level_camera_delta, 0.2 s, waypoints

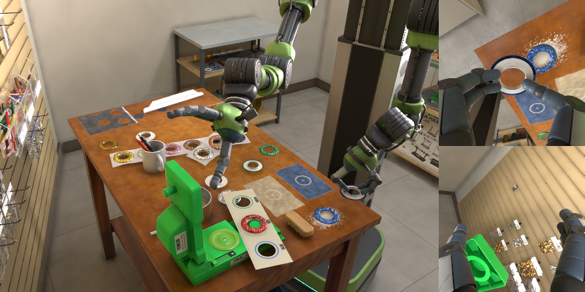R -45 442 696, -61 12 -78, -47 -85 24, 126, tips 0 -84 140, 12 83 142, -12 83 141. L 403 748 952, 1 100 0, -100 1 -3, 31, tips 0 24 129, 12 -24 131, -12 -23 131. Base. Camera 827, 1 53 85, 100 -1 0

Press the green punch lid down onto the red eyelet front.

R481507516489527461500t500500500i500501500m500500500 L500500500500500500485t500496498i500504499m500503499 B500500500
